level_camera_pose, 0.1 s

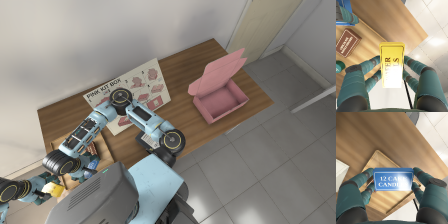R -354 758 59, 1 100 0, -31 1 -95, 77, tips 19 -44 131, 19 50 131, -19 49 132, -19 -44 131. L -498 738 -23, 0 100 0, -32 0 -95, 39, tips 19 27 131, 19 -28 131, -19 -27 131, -19 27 131. Base. Camera 898, 1 91 42, 100 -1 0
R412690265501600500469501405077t500500500i500500500m500500500r500500500 L376685244500600500468500405039t500500500i500500500m500500500r500500500 B500500500

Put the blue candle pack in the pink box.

R412689265501600500469501405063t500508500i500486501m500486501r500512500 L376684244500600500468500405024t500493499i500512497m500512497r500488497 B489464467
